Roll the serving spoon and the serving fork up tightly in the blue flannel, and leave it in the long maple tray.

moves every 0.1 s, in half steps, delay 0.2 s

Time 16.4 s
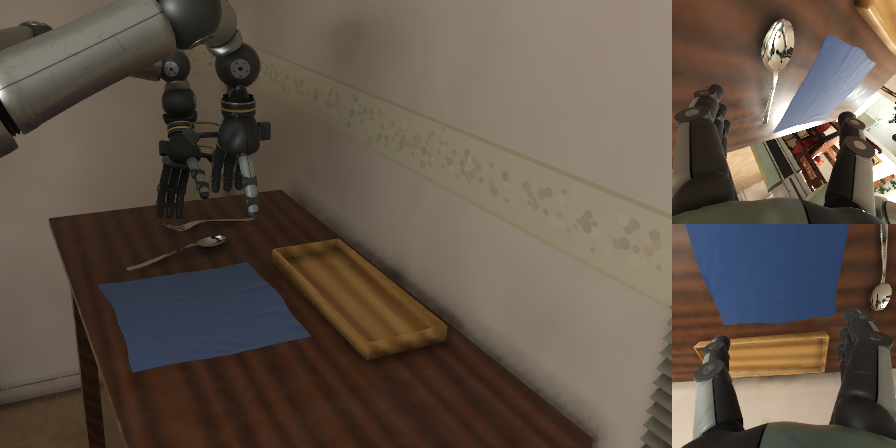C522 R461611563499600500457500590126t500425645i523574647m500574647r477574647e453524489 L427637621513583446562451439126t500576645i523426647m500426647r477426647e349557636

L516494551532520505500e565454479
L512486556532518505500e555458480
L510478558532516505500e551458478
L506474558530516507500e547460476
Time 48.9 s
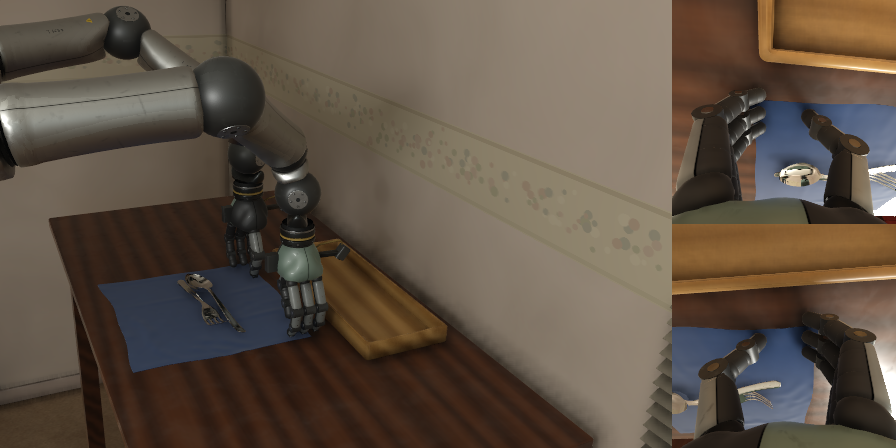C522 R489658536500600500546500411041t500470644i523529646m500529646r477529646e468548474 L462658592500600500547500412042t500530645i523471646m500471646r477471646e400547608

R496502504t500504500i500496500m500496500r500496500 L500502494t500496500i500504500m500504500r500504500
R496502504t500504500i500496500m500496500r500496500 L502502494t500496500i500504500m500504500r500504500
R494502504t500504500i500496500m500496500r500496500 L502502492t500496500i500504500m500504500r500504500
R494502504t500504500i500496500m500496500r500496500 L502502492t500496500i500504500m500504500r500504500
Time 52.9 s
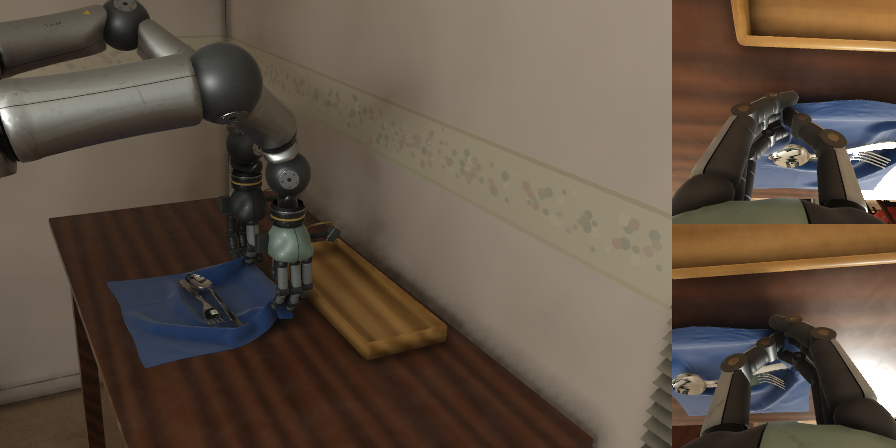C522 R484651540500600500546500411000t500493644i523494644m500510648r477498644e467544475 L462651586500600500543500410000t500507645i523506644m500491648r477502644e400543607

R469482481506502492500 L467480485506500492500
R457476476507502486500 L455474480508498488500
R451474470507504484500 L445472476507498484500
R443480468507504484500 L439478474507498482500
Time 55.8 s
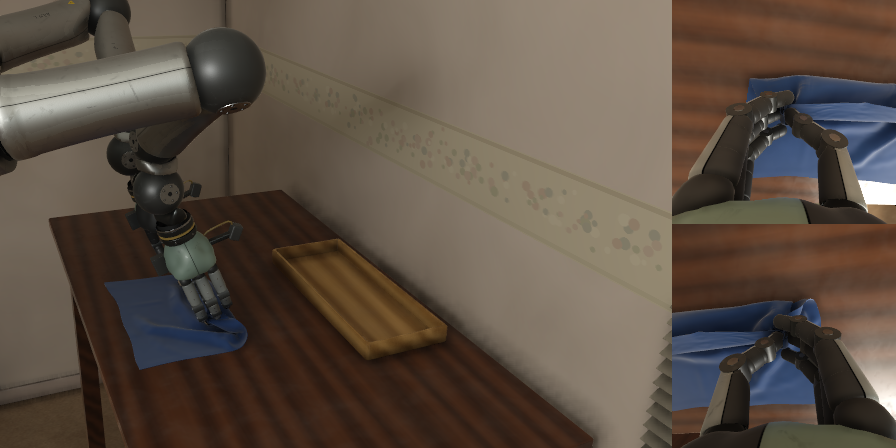C522 R454649524530594515540502409008t500487644i523507646m500513647r477511646e469539466 L431649571530594515547499411008t500512644i523492646m500487647r477490646e389539617

Rt500488500i500515500r500511500 Lt500512500i500488500r500489500
Rt500495500i500508500 Lt500505500i500492500
hold
hold
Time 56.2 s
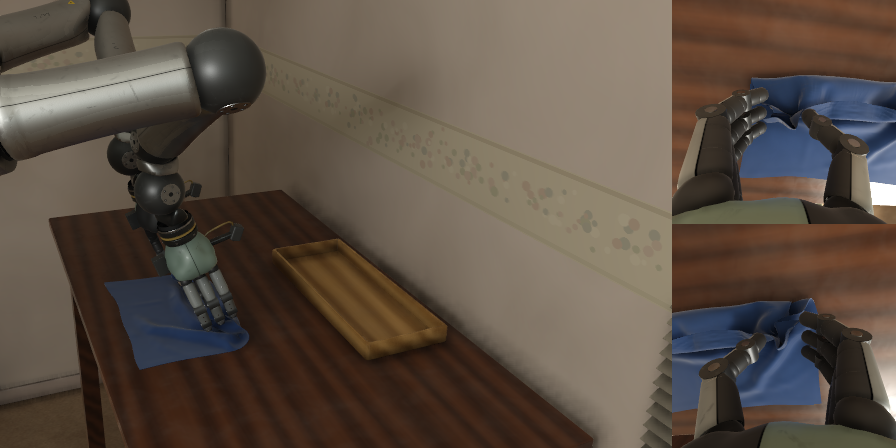C522 R454649524530594515540502409044t500468645i523529647m500530647r477530647e469539466 L431649571530594515547499412044t500532645i523471647m500471647r477470647e389539617

Ri500501500
hold
hold
hold
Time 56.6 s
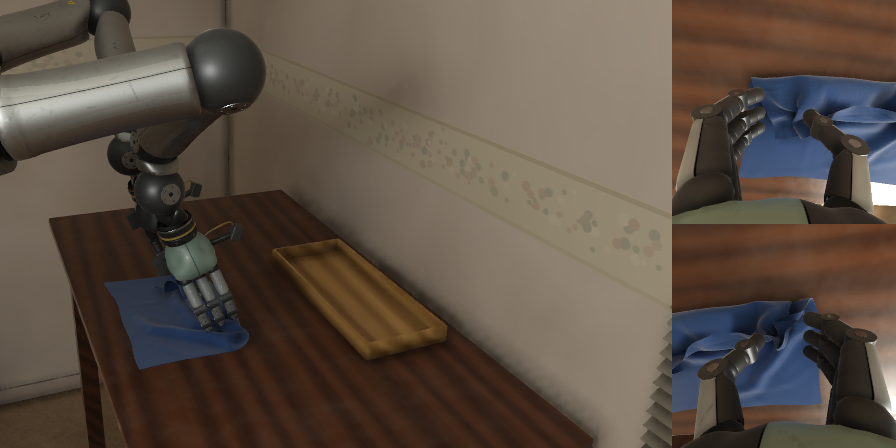C522 R454649524530594515540502409045t500468645i523530647m500531647r477531647e469539466 L431649571530594515547499412044t500532645i523470647m500470647r477470647e389539617

hold
R502488500498500504500 L500488500498498504500
R504472502492500512500 L504472502494498512500
R518468509489500518500 L520468509493500520500
R539476518487500525500 L541476518491500524500
R555486526487500527500 L557486526487500527500
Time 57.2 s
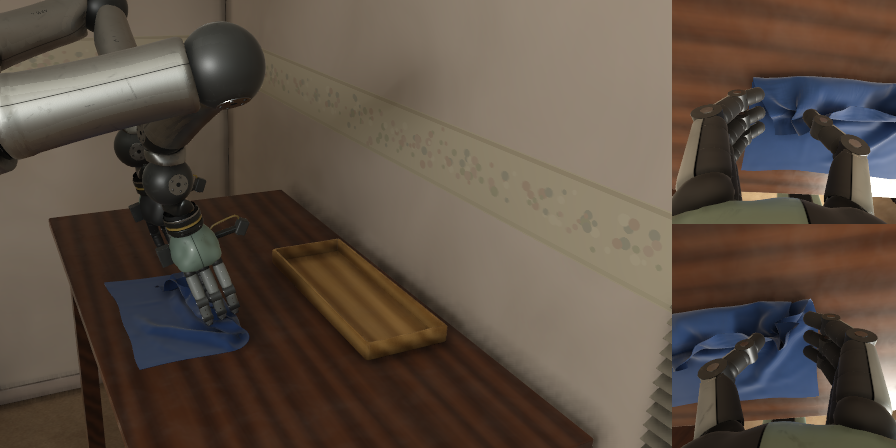C522 R456644525523597510540500408045t500468645i523530647m500531647r477531647e469536463 L433644572522597511547500412044t500532645i523470647m500470647r477470647e387536617

R565494529489500526500 L563496530487500527500
R553514524491500522500 L553514524489500522500
R533536515493500514500 L533534515493500516500
R496540498496500506500 L498538498
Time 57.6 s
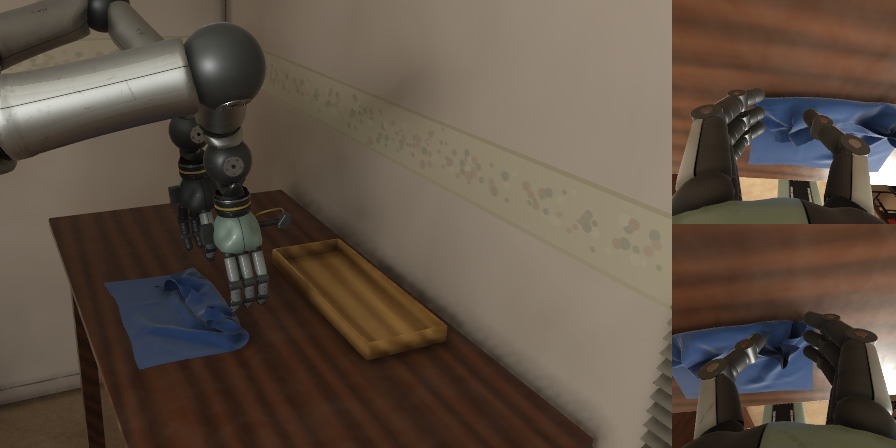C522 R469644531503600501540500409045t500468645i523530647m500531647r477531647e470538464 L445644578503600502547500412044t500532645i523470647m500470647r477470647e391537614

R461524482500500502500 L461524482e500508502
R439510468 L439510470e488502510
R433502465 L433500467500500500500e485502515
R435500467 L433500469e485506515
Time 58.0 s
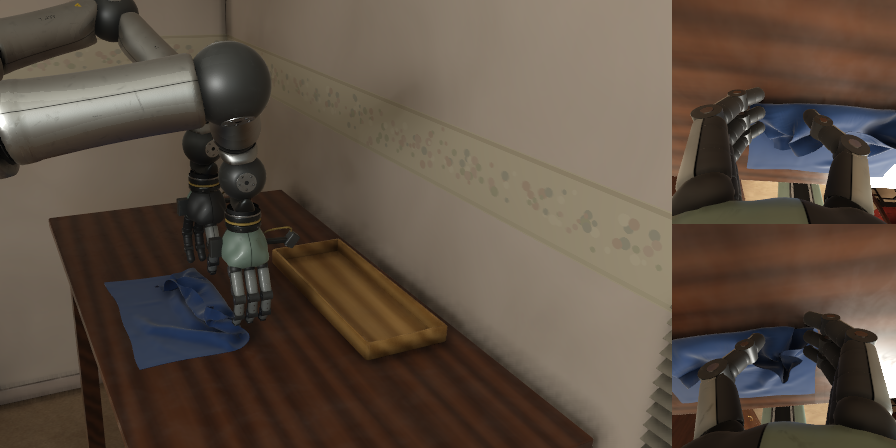C522 R463650528500600500541500409045t500468645i523530647m500531647r477531647e470542464 L440650576500600501547501412044t500532645i523470647m500470647r477470647e392540615

R437502468 L437504470e488504510
R437504468 L435504471e488502510
R437500464 L433498473e488500508
R436494460 L431494475e488500508
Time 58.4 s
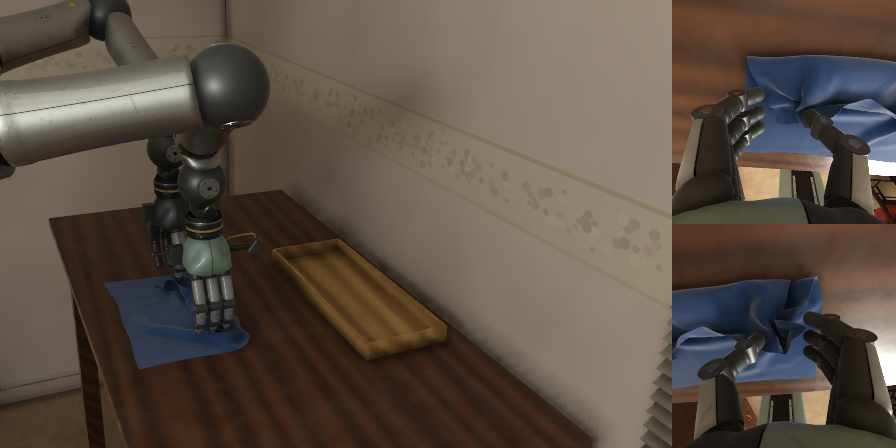C522 R449651521500600500540500409045t500468645i523530647m500531647r477531647e471543461 L425651569500600501547501412044t500532645i523470647m500470647r477470647e388540617

R440490458500498500500 L431490477500502500500e484496513
R442488460 L433488481e484494511
R444488460498498500500 L433488483
R450488462e498488502 L439488482
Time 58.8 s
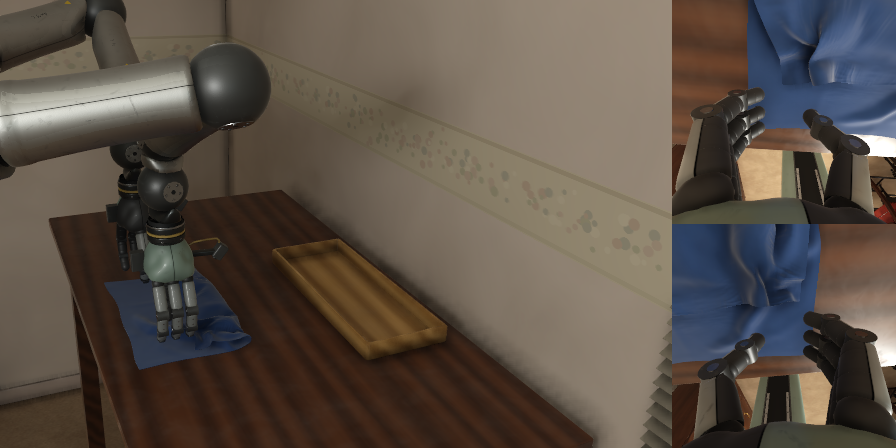C522 R436649513500600500541500409045t500468645i523530647m500531647r477531647e471542460 L410649564500600501546500411044t500532645i523470647m500470647r477470647e385540620

R459490470 L449488484500502500500
R471494479 L468492489
L486498495
hold
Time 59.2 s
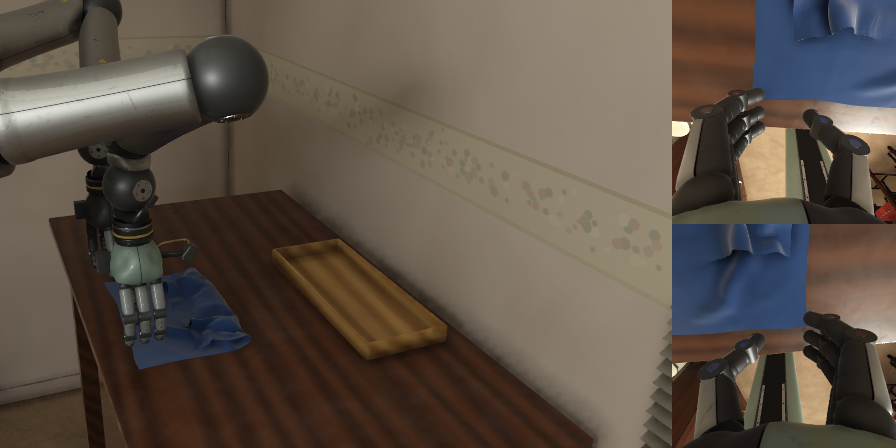C522 R427647506501600499542499409045t500468645i523530647m500531647r477531647e471540461 L400647561500600501546501411044t500532645i523470647m500470647r477470647e384539620

hold
L500500500
R498508502 L500506502500496500500
R500520506500504500500 L504516506500490500500
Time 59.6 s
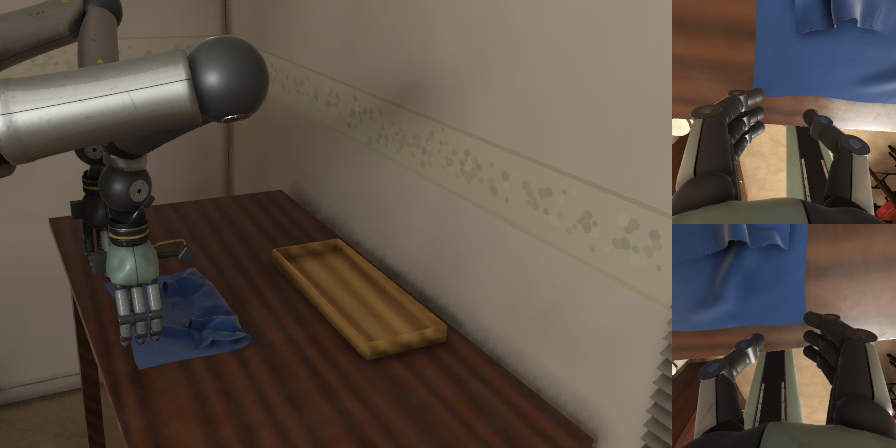C522 R427648506500600499542499409045t500468645i523530647m500531647r477531647e471540461 L400648561500600501546501411044t500532645i523470647m500470647r477470647e384539620

R502526510502506500500 L506524508500488500500
R504528510502506502500 L506526510500488500500
R504526506500506500500 L506524508500488500500
R502522504500504500500 L504522506500490500500
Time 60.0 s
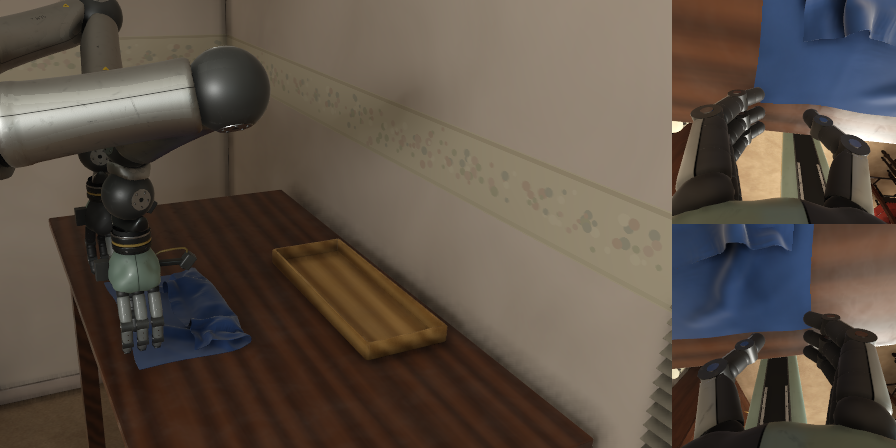C522 R427653508500600500539500408045t500468645i523530647m500531647r477531647e471545462 L401652563499600501553501415044t500532645i523470647m500470647r477470647e383543621

R498518502 L500518502
R498516500 L500516500
R498512498 L500514498
R500508498 L500510498
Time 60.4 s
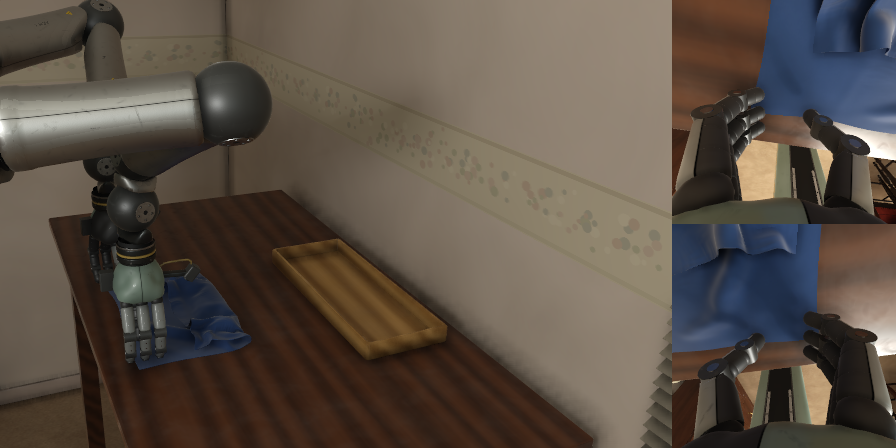C522 R428658509499600499537500407045t500468645i523530647m500531647r477531647e471549463 L402657564499600500556501417044t500532645i523470647m500470647r477470647e384547622

hold
L498500498
hold
hold
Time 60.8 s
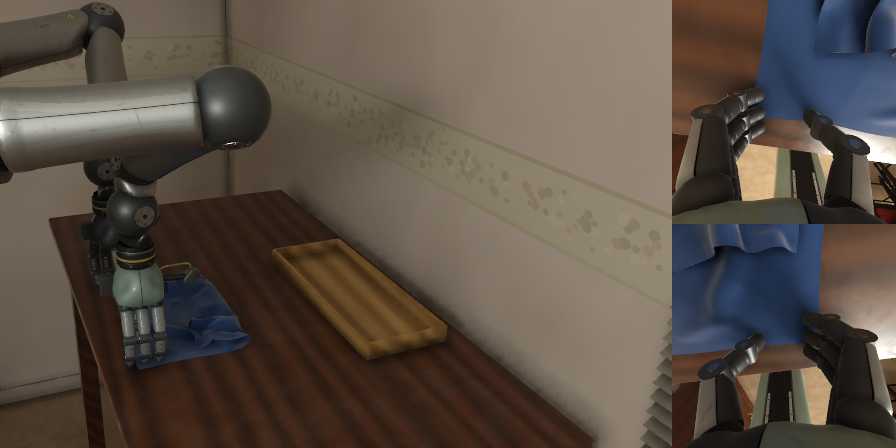C522 R428658509500600500537500407045t500468645i523530646m500531647r477531647e472549463 L402658564499600501556501417044t500532645i523469647m500470647r477470647e384548622

R498504500t500504500i500497500m500497500r500496500 L500500496t500496500i500504500m500504500r500504500
R498504504t500505500i500495500m500495500r500494500 L502502494t500495500i500505500m500505500r500505500
R496502504502500500500t500505500 L502502492t500495500i500505500m500505500r500505500
R496502504t500505500i500495500m500495500r500494500 L502502492t500495500i500505500m500505500r500505500
R496504506t500505500i500495500m500495500r500494500 L502502492t500495500i500505500m500505500r500505500
R496504506t500505500i500495500m500495500 L502502492t500495500i500505500m500505500r500505500
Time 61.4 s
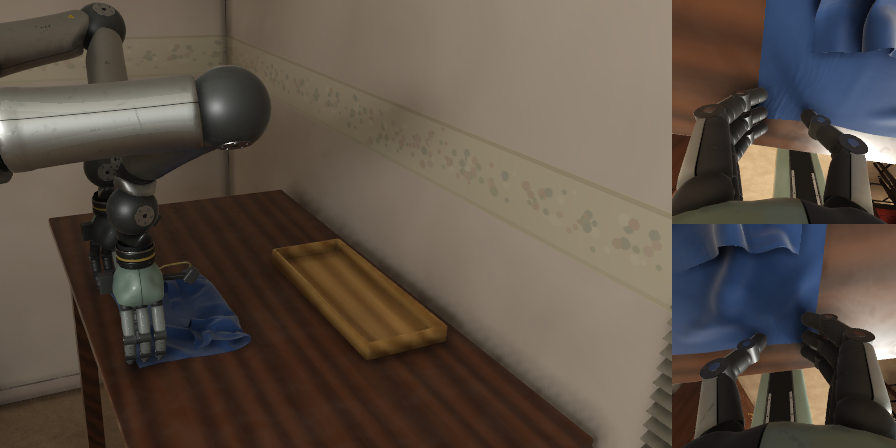C522 R427658510500600500537500407038t500472645i523527646m500527646r477526647e471549464 L402658563499600501556501417036t500528645i523474647m500474647r477474647e385548621

R496502506t500505500i500496500m500495500r500494500 L502502494t500495500i500505500m500505500r500505500
R496502506t500505500i500496500m500496500r500494500 L502502494t500496500i500505500m500505500r500505500
R496504506t500505500i500496500m500496500r500494500 L502502494t500496500i500505500m500505500r500505500
R496502506t500505500i500496500m500496500r500494500 L502502494t500496500i500505500m500505500r500506500
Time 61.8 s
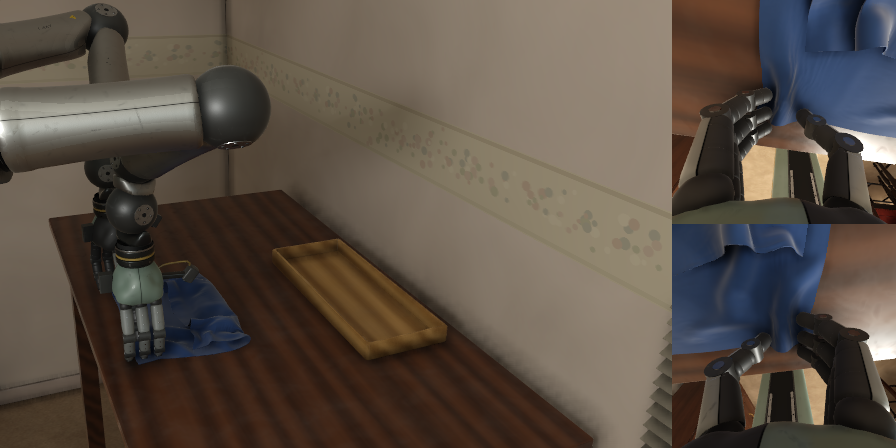C522 R427658511500600500537500407027t500477645i523522646m500522646r477521647e471550466 L403658562499600500556501417025t500522645i523479647m500479647r477480647e387548620

R496502506t500505500i500496500m500496500r500494500 L502502492t500496500i500505500m500505500r500506500
R496502506t500505500i500496500m500496500r500494499 L504502492t500496501i500505500m500505500r500506500
R496502506t500504500i500496500m500496500r500494499 L504502492t500496501i500505500m500505500r500506500e508498496
R496502506t500504500i500496500m500496500r500495500 L502502494t500496501i500505500m500505500r500506500e506498496
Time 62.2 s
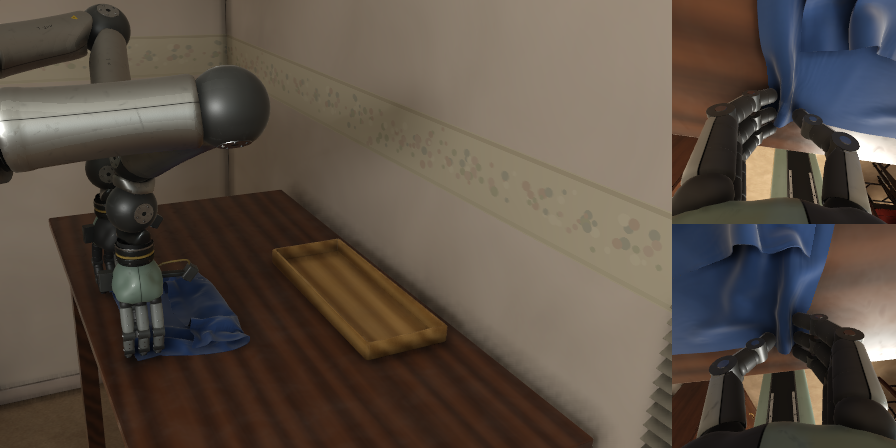C522 R426658512500600500537500407017t500483645i523517646m500518646r477515647e471550467 L404658561499600501556501417015t500518644i523485646m500485646r477486647e388548619

R496502506t500504500i500496500m500496500r500496500 L502502494t500496500i500505500m500505500r500506499e504498500
R496502504t500504501i500496501m500496501r500496501 L502502494t500496500i500505500m500505500r500506500e504500500
Ri500496500r500495500 L500502494500500500500t500496500i500505500m500505500r500505500e506502496
R498502500t500504500i500496500m500496500r500495500 Lt500496500i500504500m500505500r500505500
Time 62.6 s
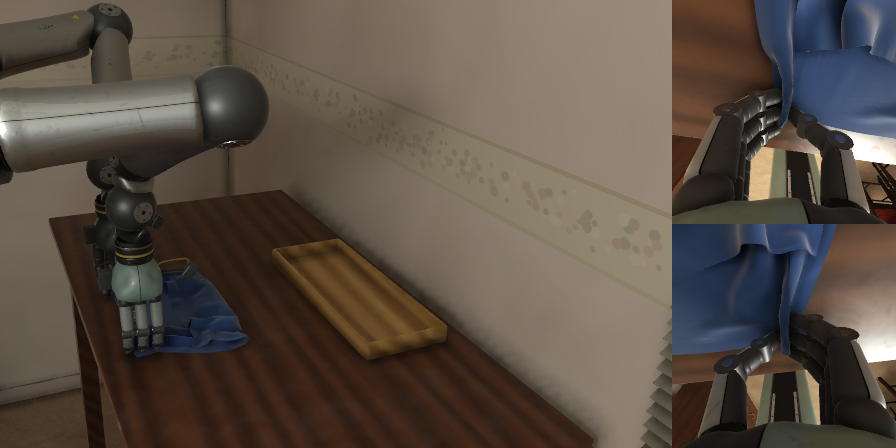C522 R426658514500600500537500407008t500488644i523513646m500513646r477510646e470550468 L405658560499600500556501417004t500512645i523490646m500491646r477493647e389548618

Rt500505500i500495500m500495500r500494500 Lt500496500i500505500m500505500r500505500
Rt500505500m500495500r500495500 Lt500495500i500505500m500501500
Rt500505500i500496500m500496500r500495500 Lt500500499i500505500
Rt500506500i500495500m500494500 Lt500496498i500501499m500504498r500502499
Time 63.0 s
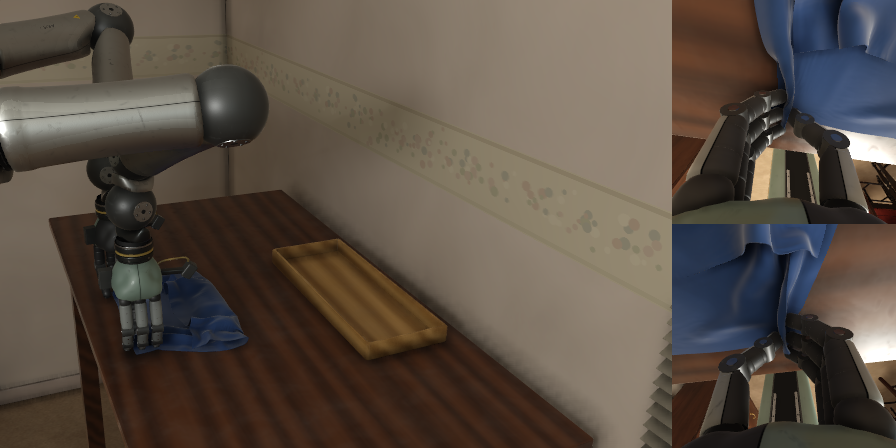C522 R426658514500600501537501407000t500491645i523508646m500509647r477504647e470550469 L405658559500600500556501417000t500510645i523496647m500493647r477498647e390547618

Rt500507499i500495500m500499499 Lt500491496i500503498m500508497r500504498
Rt500502499i500495500m500499499 Lt500486494i500504497m500510497r500506497
Rt500506497i500499499m500495498r500498499 Li500504498
Rt500511495i500497498m500491497r500496498 Lr500504498
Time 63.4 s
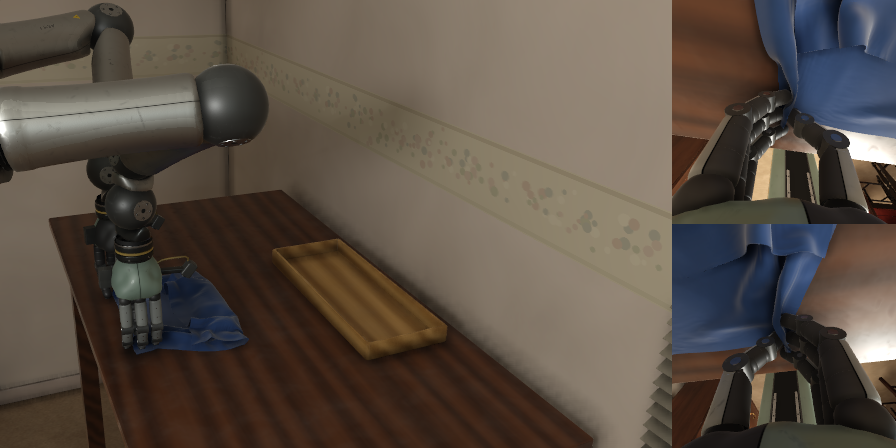C522 R425658515500600501537501407000t500492647i523503647m500510648r477500647e470550468 L405658559500600500556500417000t500510645i523499645m500492647r477501646e390547618

Rt500515493i500496497m500489497r500494497
Rt500516492m500489496
Ri500497498 Lm500511496
R500502496i500498499r500498499 L498500500
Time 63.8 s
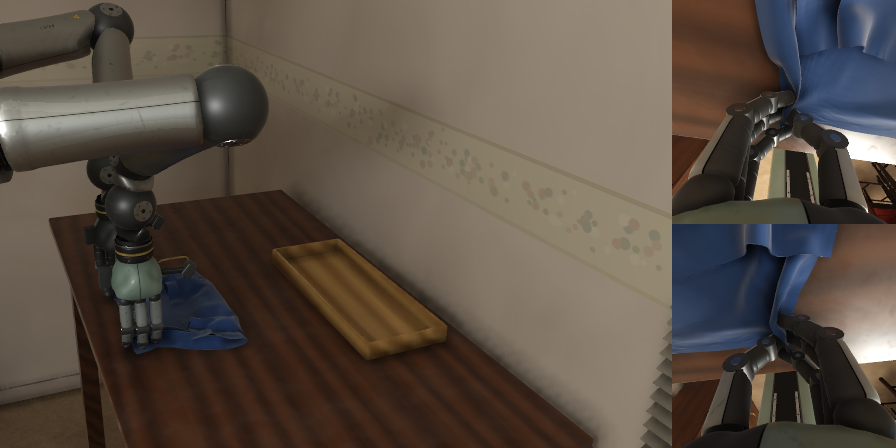C522 R425658515499600501537501407000t500493646i523500645m500510647r477496645e470550468 L405658559500600500556501417000t500509645i523502644m500492647r477506644e390547618

R502494496 L500492500500504500500
R504482498498498500500 L502480502500508500500t500487494
R506468502498496498500 L502468502500510500500
R508460504498496498500 L506460504500512498500
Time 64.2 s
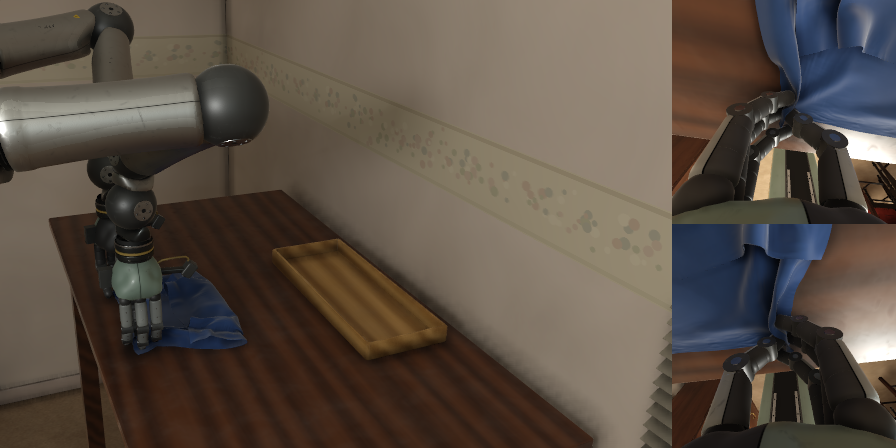C522 R426657514499600500537500407000t500493646i523498644m500510647r477494644e470549468 L405657559500600500555500416000t500508645i523502644m500491648r477506643e389546618

R514456503e498460488 L510454506500508500500
R518452505 L514452509500504500500
R522452507500502500500 L520452511500500500500
R522458507 L520458511
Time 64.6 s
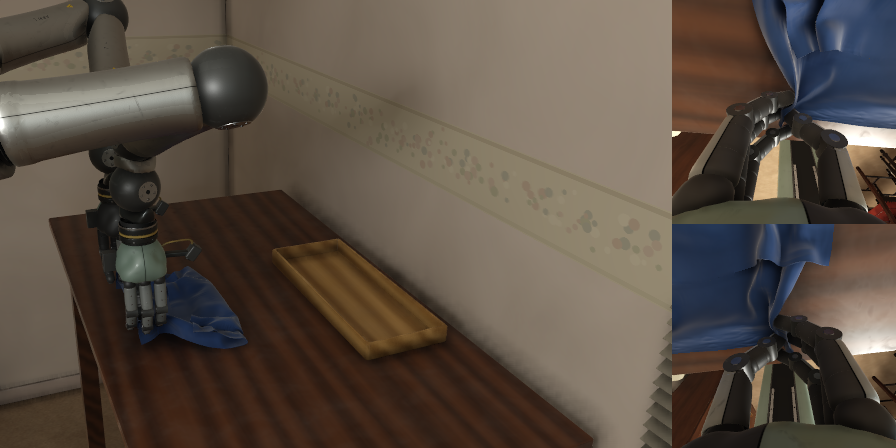C522 R429648516500600499539499408000t500493646i523498644m500510648r477494644e469540466 L407648560500600500549500413000t500508645i523502644m500491648r477506643e385539619

R520464505500502500500 L516464511500498500500
R516472503 L512470510500496500500
R506486500500502500500
L500496500
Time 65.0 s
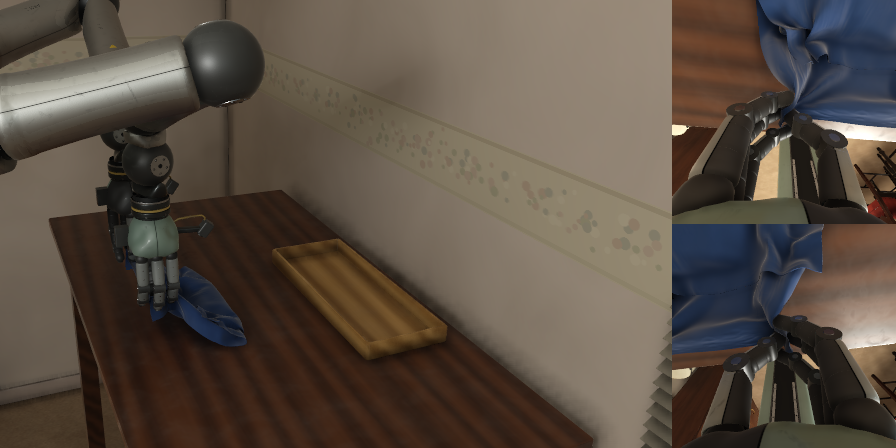C522 R433640518500600500538500407000t500493646i523498644m500510648r477494644e469535463 L412639563500600499550499413000t500508645i523502644m500491648r477506643e381534620

hold
R500500496 L498500500
L498500500502500500500
hold
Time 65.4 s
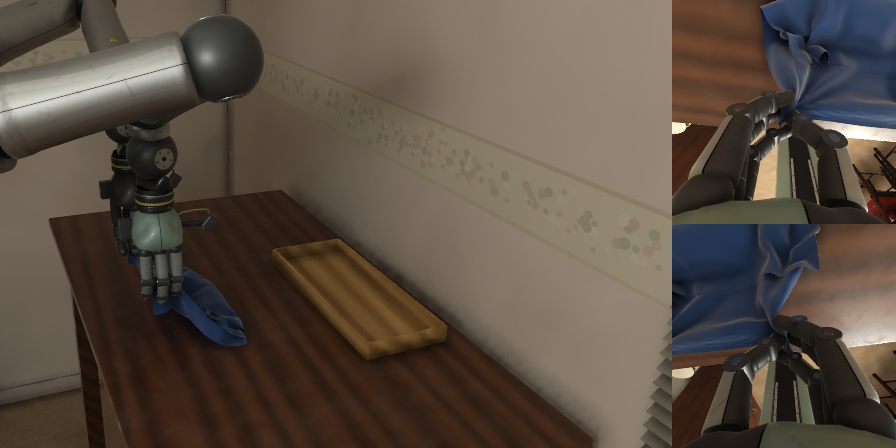C522 R434638518500600500537500407000t500493646i523498644m500510648r477494644e469535462 L412638563500600499550499414000t500508645i523502644m500491648r477506643e381533620

hold
hold
R514496503498502498500 L512496508e502492496
R530490511 L529490515502498502500
R545486518500504500500 L541486522502496502500
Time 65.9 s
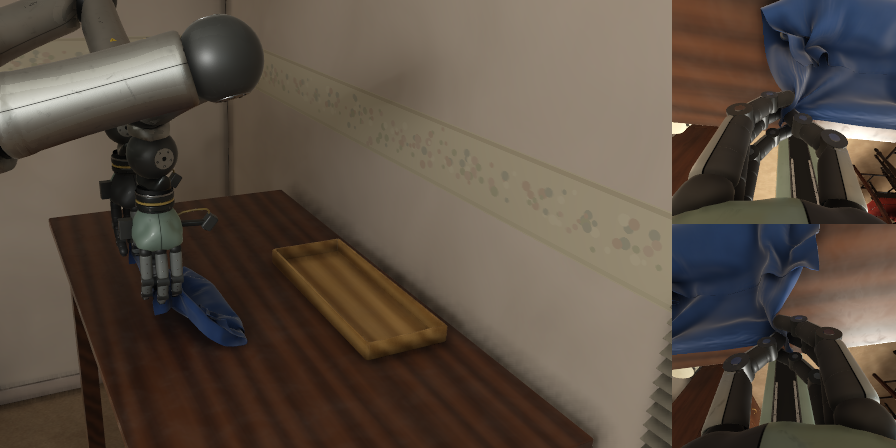C522 R434638518500600500537500407000t500493646i523498644m500510648r477494644e469534462 L413638563500600499550499414000t500508645i523502644m500491648r477506643e382532620

R555486522 L549486526502496500500
R561492524498504502500 L559492530500494504500
R565500525496506506500 L561500532498494508500
R567508527494506508500 L563508534496496510500
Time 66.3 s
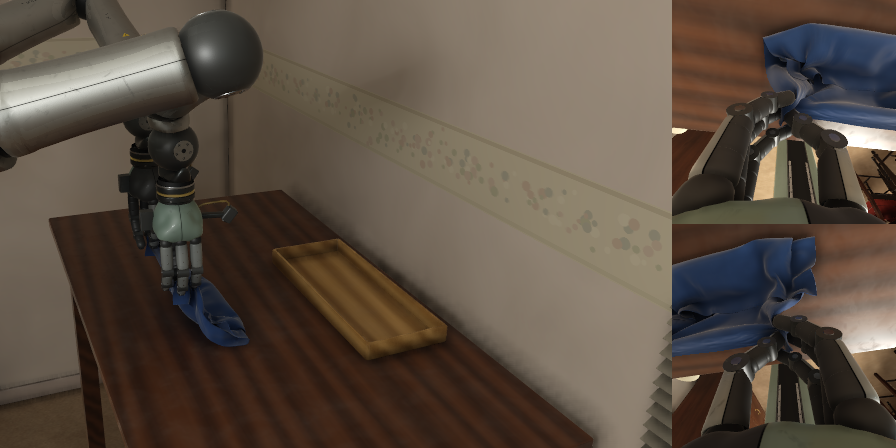C522 R445635523500600500535500406000t500493646i523498644m500510648r477494644e469533461 L423635568499600500553500415000t500508645i523502644m500491648r477506643e383531619

R567514527492506510500 L563516534496496512500
R563524524492506512500 L557526532497494514500
R559534522492506512500 L553536528497494514500
R557542522491504514500 L551542526495494516500e554530460
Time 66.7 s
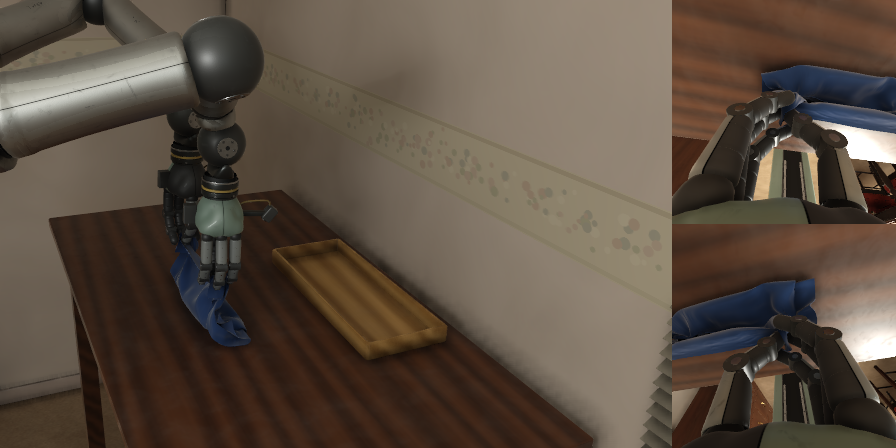C522 R459637530491600495531498405000t500493646i523498644m500510648r477494644e469537466 L437637575491599496556502417000t500508645i523502644m500491648r477506643e390535614

R553542520491504514500 L549542526495496516500
R543542516492502510500 L541542522494498512500
R532542511494500508500 L529542515496500508500
R518538505 L514538509500500504500
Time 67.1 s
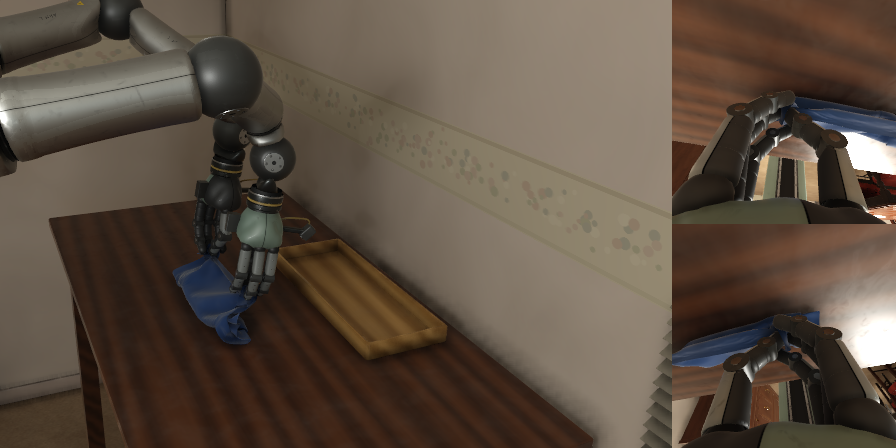C522 R470646536480597490528496404000t500493646i523498644m500510648r477494644e466545478 L448646581479597490558504419000t500508645i523502644m500491648r477506643e401541606

R508530498 L504528506
R502518494 L498518502
hold
hold
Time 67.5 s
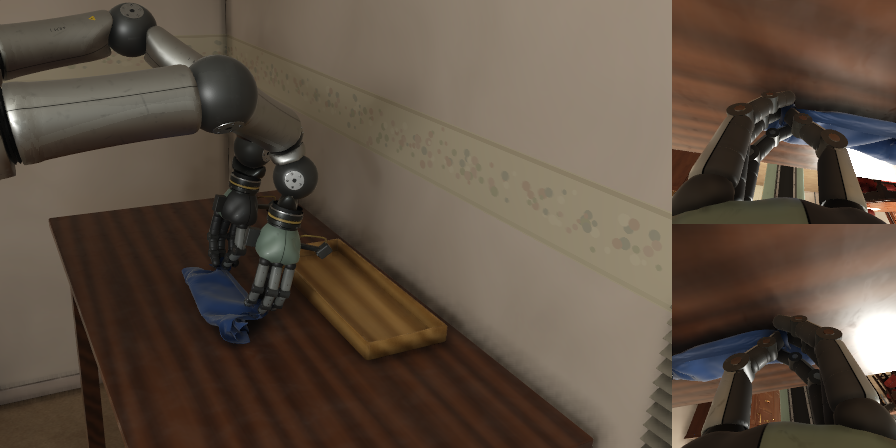C522 R474653537476596488529495404000t500493646i523498644m500510648r477494644e465550483 L452653583477597489558505419000t500508645i523502644m500491648r477506643e404546603

hold
R498498498500500500500 L498498498500500500500
hold
hold
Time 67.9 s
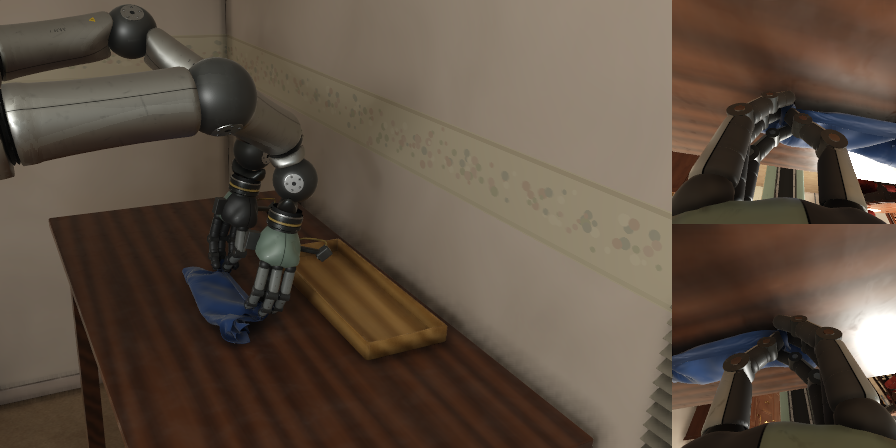C522 R474653537477596488529495404000t500493646i523498644m500510648r477494644e465550483 L452653582477597489558504419000t500508645i523502644m500491648r477506643e404546603

hold
R498498498 L498498498
hold
hold
hold
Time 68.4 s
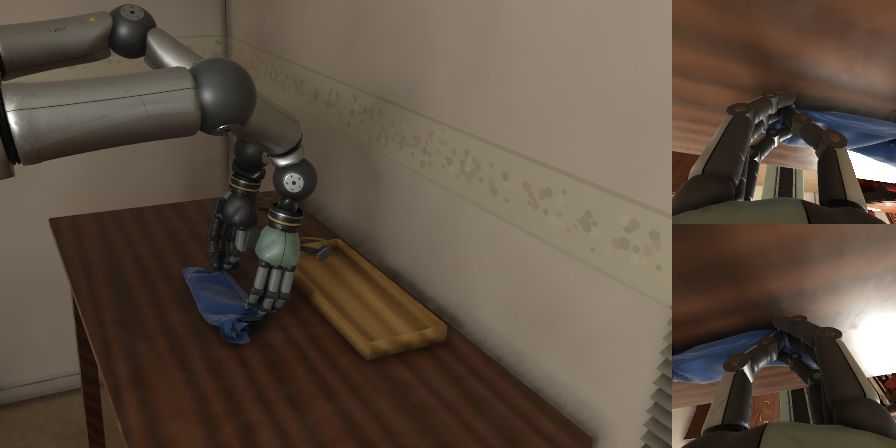C522 R474653538477597488529495404000t500493646i523498644m500510648r477494644e464550483 L452653582477597489558504419000t500508645i523502644m500491648r477506643e404546603

hold
R500500496t500510494i500504501m500492497r500504501 L498500500t500492496i500496501m500508496r500495501
R502502496t500491499i500521504m500509500r500520504 L498502504t500510500i500479504m500491499r500479504
R502504494t500471500i500539504m500524500r500541504 L498502504t500531501i500461503m500474499r500459504
Rt500465501i500541502m500531500r500543503 Lt500532501i500459501m500467499r500458502
R498498498t500467500m500525499r500530500 L498500498t500531500
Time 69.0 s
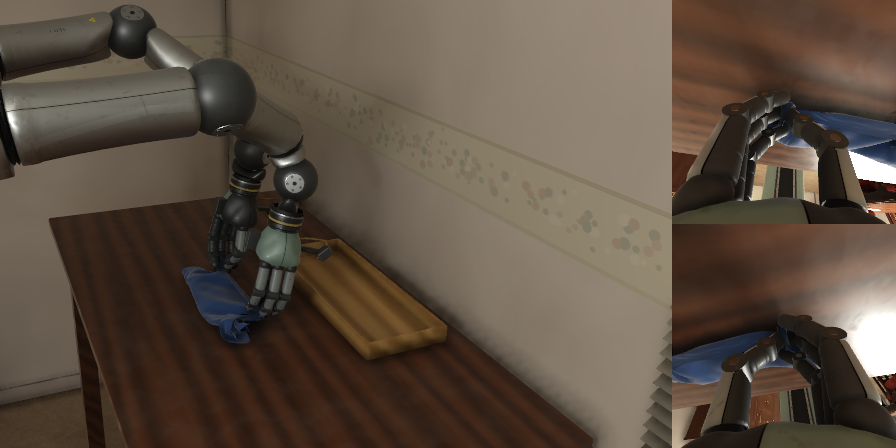C522 R474654537477597488528495404013t500487645i523515647m500517648r477510647e465550483 L452653583477597489558505419014t500515645i523485647m500483647r477489647e404546603

Rm500515499r500518499 L498498498502500500500i500485499m500485499r500482499
Rt500489499m500507499r500509499 L498498498
Rr500505499
Lt500502500
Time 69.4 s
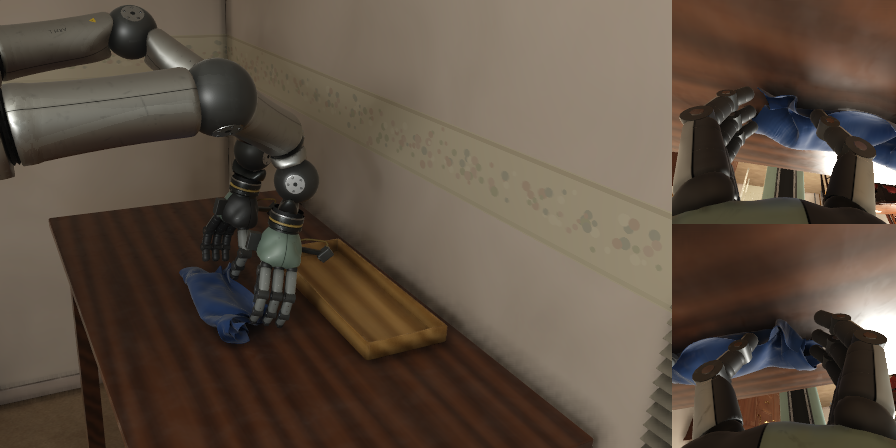C522 R474654537477597488528495404068t500456645i523543647m500542647r477542647e465550483 L452654583477597490558505419069t500544645i523457647m500457647r477458647e405546603

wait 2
R500498498
L500498498
R500500498 L500498500
R504496500 L504496502
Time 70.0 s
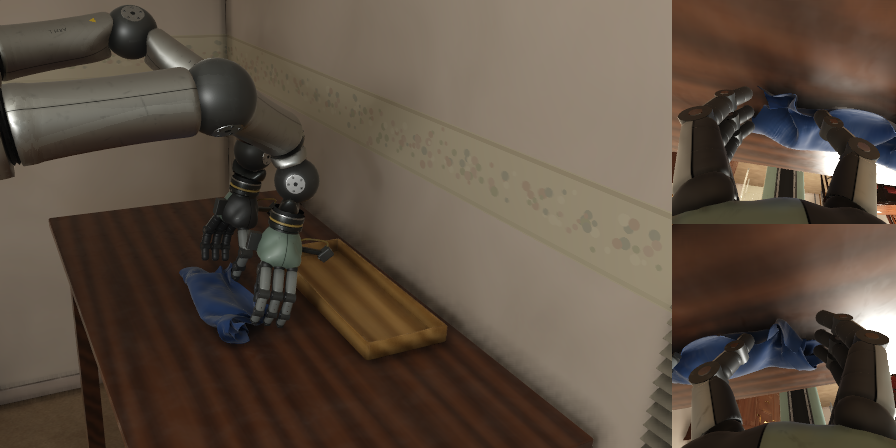C522 R474653537477597488529495404071t500455645i523544647m500544647r477544647e464550483 L452654583477597490558505419071t500546645i523456647m500457647r477456647e405546602

R508490504 L508492504
R516482507500502498500 L514484505
R520474509 L520476509
R518462509502508492500 L520462509502500496500
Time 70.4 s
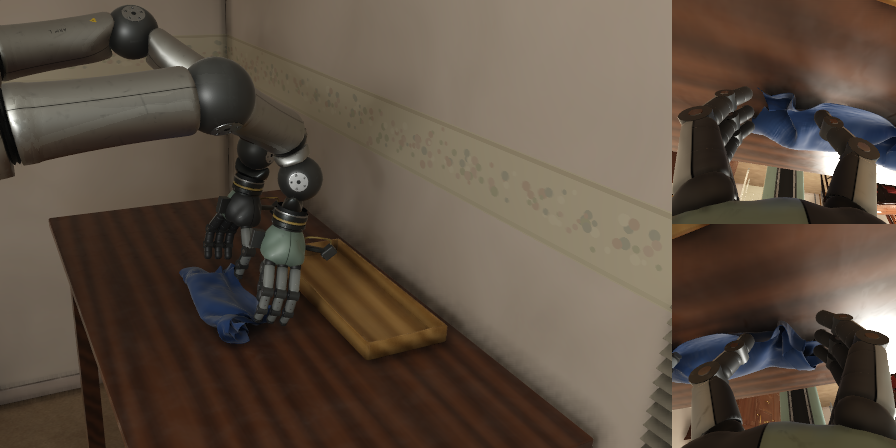C522 R477652538477597488528495404071t500455645i523544647m500544647r477544647e463550485 L454652584477597490558505419071t500546645i523456647m500457647r477456647e406546601

R510450506503522484500 L512448508505500486500
R494450502503534480500 L501442514509490482500
R476462507503544482500 L491450524509476486500
R465480513501552486500e505486482 L484462539508462492500
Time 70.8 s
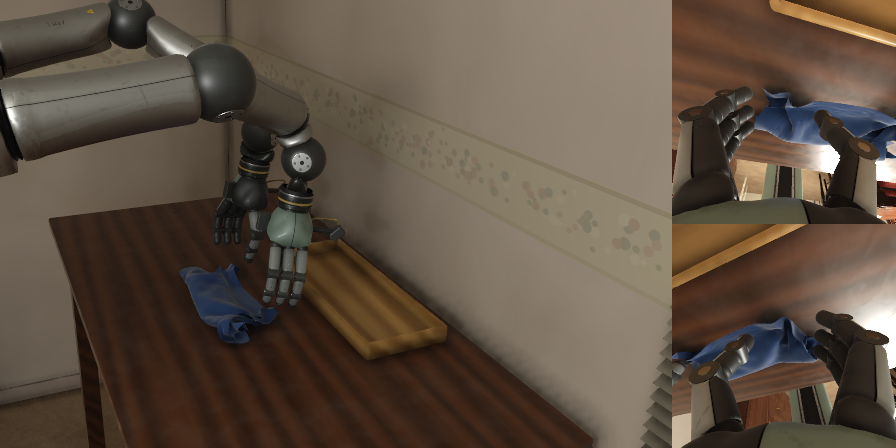C522 R480643540485599492513494401071t500455645i523544647m500544647r477544647e465544480 L457642587485599493561504421071t500546645i523456647m500457647r477456647e402539604

R457494518500556490500e500494498 L480474549508450496500
R449500520500560492500e500504502 L476478555506444496500
R447500518500560492500e496500508 L474478555506444496500
R445500516500560492500e494500512 L474478555506446496500
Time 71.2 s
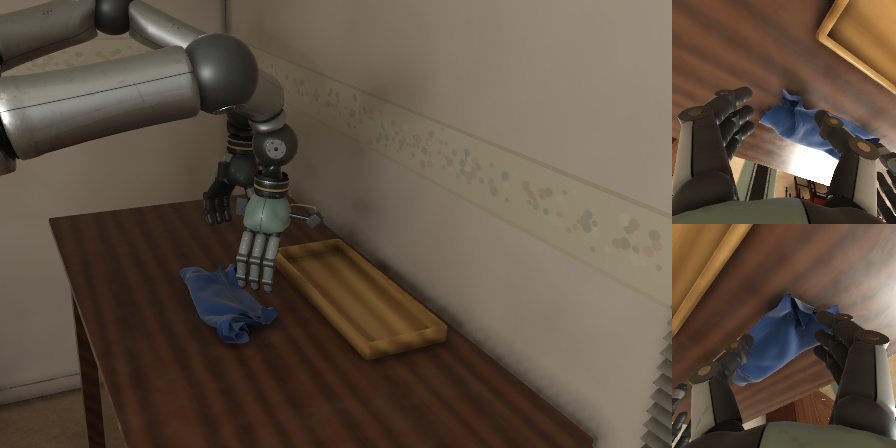C522 R471640544492600497471495405071t500455645i523544647m500544647r477544647e466542477 L453636597492600494585504447071t500546645i523456647m500457647r477456647e392536614

R445498518500560492500e493504518 L474476553508446496500
R451500518500558494500e489498522 L476478549508448498500
R459502514500552494500e489498522 L480482543506454498500
R465508513500544494500e491510522 L483484537504460496500
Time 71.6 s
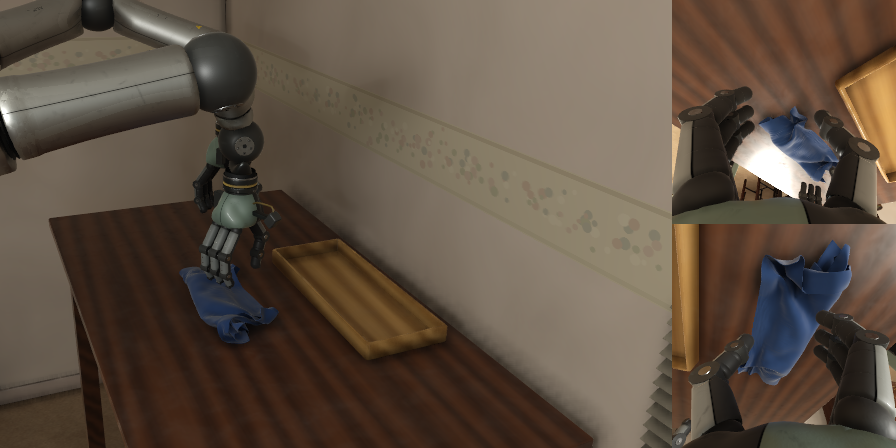C522 R459640549497600499432497427071t500455645i523544647m500544647r477544647e464541480 L448631610496600497599503486071t500546645i523456647m500457647r477456647e382536621

R469516513500538496500 L485486531504466498500
R472522513500530498500 L487488527504472500500
R480526513500524500500 L491488520504478498500e492492502
R488522506500516500500 L492492512502486498500e496490500
